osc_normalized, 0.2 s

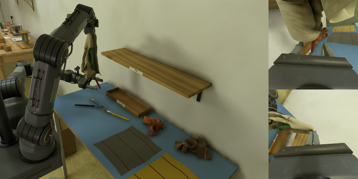R 506 88 542, 57 68 -47, 30 36 88, 2. L 534 91 179, 51 -86 -8, -83 -47 -30, 70. Base. Camera -74 -911 784, 60 64 -48, 75 -66 6

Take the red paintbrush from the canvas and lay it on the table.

[0.000, 0.000, 0.000, 0.000, 0.000, 0.000, 1.00, 0.001, 0.000, 0.003, 0.000, 0.000, 0.000, 0.46, 0.000, 0.000, 0.000]
